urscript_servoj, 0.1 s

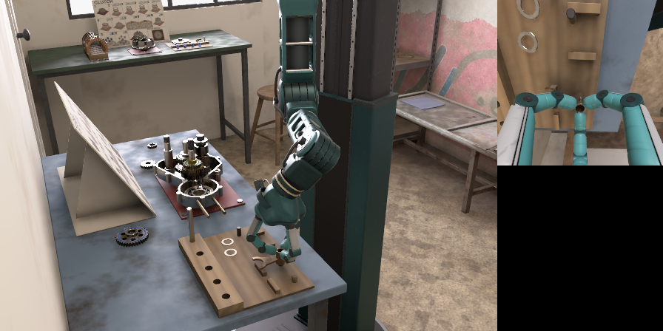R joints -50 -3 97 -40 -98 -86, 306 164 832, 0 0 -100, -68 74 0, 14, tips 0 -15 135, 13 7 136, -14 8 136. Torso joints 789. Base. Camera 933 766 1451, -61 -67 -43, -73 68 -3
servoj([-0.8794, -0.0535, 1.6873, -0.6981, -1.7083, -1.5061])
rq_move(231)
set_thumb([0.000, -0.015, 0.135])
set_index([0.013, 0.007, 0.136])
set_middle([-0.014, 0.008, 0.136])
set_torso([0.789])
set_base([0.000, 0.000, 0.0000])

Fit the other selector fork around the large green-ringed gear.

servoj([-0.8806, -0.0546, 1.7899, -0.7107, -1.7861, -1.5724])
rq_move(255)
set_thumb([0.000, -0.010, 0.131])
set_index([0.003, 0.002, 0.129])
set_middle([-0.004, 0.003, 0.129])
set_base([0.000, 0.000, 0.0004])
